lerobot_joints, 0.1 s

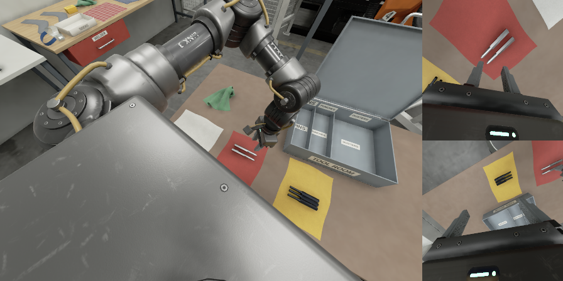R joints 150 36 -128 125 -65 39 171, 411 -275 1242, 0 0 -100, 0 100 0, 110. L joints 97 7 -116 108 -67 3 143, 434 87 941, -6 6 -100, 72 70 0, 40. Torso joints 812. Base. Head 42 62. Camera 100 43 1488, 35 32 -88, 67 -74 0
{"right_j1.pos": 150.3, "right_j2.pos": 36.0, "right_j3.pos": -128.1, "right_j4.pos": 124.9, "right_j5.pos": -65.4, "right_j6.pos": 39.3, "right_j7.pos": 171.2, "right_grip.pos": 100, "left_j1.pos": 96.9, "left_j2.pos": 7.3, "left_j3.pos": -115.9, "left_j4.pos": 107.8, "left_j5.pos": -67.1, "left_j6.pos": 3.1, "left_j7.pos": 142.7, "left_grip.pos": 37, "t1.pos": 811.5, "forward.pos": 0.0, "left.pos": 0.0, "turn_left.pos": 0.0, "pan.pos": 42.0, "tilt.pos": 61.9}

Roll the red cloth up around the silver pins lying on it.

{"right_j1.pos": 150.4, "right_j2.pos": 36.2, "right_j3.pos": -128.1, "right_j4.pos": 125.0, "right_j5.pos": -65.4, "right_j6.pos": 39.2, "right_j7.pos": 171.2, "right_grip.pos": 100, "left_j1.pos": 96.9, "left_j2.pos": 7.2, "left_j3.pos": -115.9, "left_j4.pos": 107.7, "left_j5.pos": -67.2, "left_j6.pos": 3.1, "left_j7.pos": 142.8, "left_grip.pos": 37, "t1.pos": 811.5, "forward.pos": -0.2, "left.pos": 0.0, "turn_left.pos": 5.9, "pan.pos": 42.0, "tilt.pos": 61.8}
